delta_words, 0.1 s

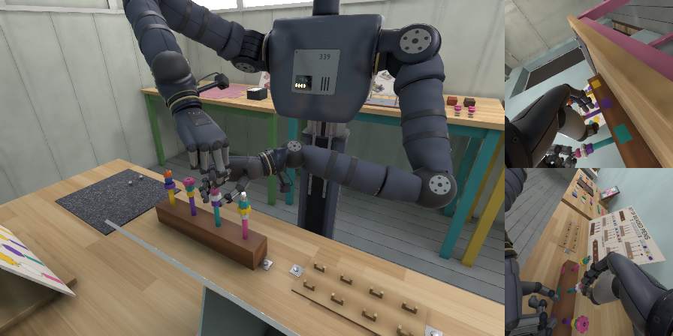R -79 256 457, 0 100 -6, 62 -5 -78, 4, tips 15 36 124, 23 52 124, 6 58 126, -10 42 58, -21 41 52. L -96 340 514, -54 25 -80, 83 0 -56, 28, tips 15 -25 125, 24 -68 125, 6 -69 125, -10 -41 64, -21 -39 58. Base. Camera 407, -1 46 89, 100 3 0

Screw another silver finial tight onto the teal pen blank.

R right 1 near 2 ccw 3 close 4t499504499i500501500m500494497r500500499l500500500 L left 28 down 2 near 6 tipaway 0 close 1t500500500i500500500m500500500r500500502l500500501 B500500500
